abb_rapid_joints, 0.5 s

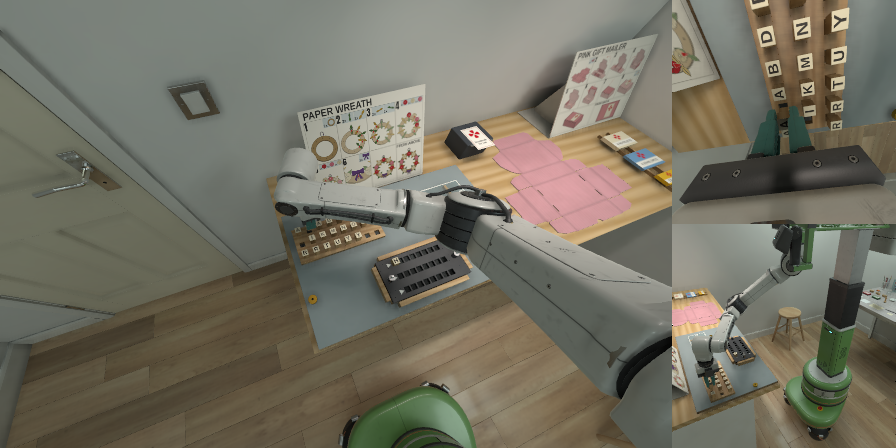R joints 29 52 -91 89 51 -89 -29, 844 133 83, 0 -1 -100, -100 0 0, 17. Torso joints 587. Base. Head -20 61. Camera 504 173 670, 46 -17 -87, -34 -94 0
MoveAbsJ [29.1,51.5,-90.9,89.4,51.4,-89.2,-29.0], vmax, fine, tool0;
g_MoveTo 17.1;
Set_torso [586.8];
Set_base [0.0,0.0,0.0];
Set_head [-20.1,60.9];

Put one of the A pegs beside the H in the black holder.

MoveAbsJ [48.4,49.8,-96.5,111.1,50.1,-99.0,-28.1], vmax, fine, tool0;
g_MoveTo 10.1;
Set_head [-19.9,60.9];
